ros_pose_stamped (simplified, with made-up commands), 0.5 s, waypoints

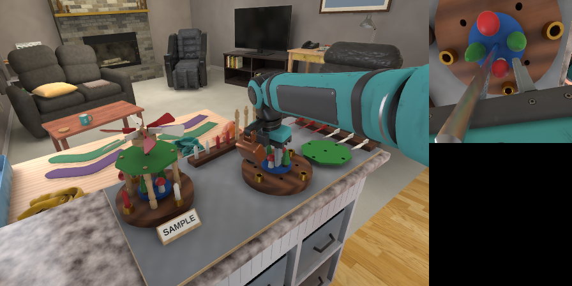R 517 -288 945, 0 -16 -99, -100 0 0, 39. Camera 177 256 1350, 64 -60 -48, -70 -71 -5
pose: {position: {x: 0.5174, y: -0.2880, z: 0.9453}, orientation: {x: 0.705, y: -0.705, z: 0.055, w: 0.056}}
gripper: {position: 0.0390}

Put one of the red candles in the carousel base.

pose: {position: {x: 0.5447, y: -0.2880, z: 0.9930}, orientation: {x: 0.675, y: -0.734, z: 0.046, w: 0.052}}
gripper: {position: 0.0360}
